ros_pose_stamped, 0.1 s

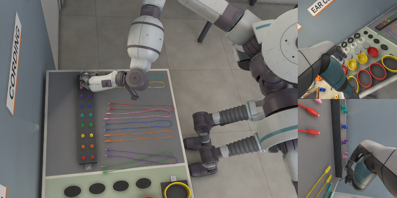R 809 -195 39, 42 -71 -56, 90 43 13, 0, tips 20 50 132, 27 68 137, 9 55 79. L 434 518 253, 0 0 -100, -100 0 0, 119, tips 21 14 152, 30 -130 154, 6 -130 154. Base. Camera 805 437 1068, -22 -44 -87, -98 11 19
right_pose: {position: {x: 0.8087, y: -0.1947, z: 0.0387}, orientation: {x: 0.497, y: 0.732, z: -0.201, w: 0.421}}
right_gripper: {position: 0.0000}
right_thumb: {thumb_x: 0.0201, thumb_y: 0.0496, thumb_z: 0.1318}
right_index: {index_x: 0.0274, index_y: 0.0682, index_z: 0.1375}
right_middle: {middle_x: 0.0087, middle_y: 0.0554, middle_z: 0.0792}
left_pose: {position: {x: 0.4338, y: 0.5178, z: 0.2529}, orientation: {x: -0.707, y: 0.707, z: -0.001, w: 0.001}}
left_gripper: {position: 0.1190}
left_thumb: {thumb_x: 0.0214, thumb_y: 0.0136, thumb_z: 0.1519}
left_index: {index_x: 0.0299, index_y: -0.1296, index_z: 0.1536}
left_middle: {middle_x: 0.0058, middle_y: -0.1301, middle_z: 0.1545}
base: {forward: 0.0000, left: 0.0000, turn_left: 0.000}

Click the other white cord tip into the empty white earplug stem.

right_pose: {position: {x: 0.8082, y: -0.1938, z: 0.0296}, orientation: {x: 0.495, y: 0.734, z: -0.203, w: 0.419}}
right_gripper: {position: 0.0006}
right_thumb: {thumb_x: 0.0292, thumb_y: 0.0738, thumb_z: 0.1159}
right_index: {index_x: 0.0335, index_y: 0.0405, index_z: 0.1149}
right_middle: {middle_x: 0.0087, middle_y: 0.0554, middle_z: 0.0791}
left_pose: {position: {x: 0.4351, y: 0.5178, z: 0.2524}, orientation: {x: -0.707, y: 0.707, z: 0.000, w: 0.000}}
base: {forward: -0.0001, left: -0.0001, turn_left: 0.000}
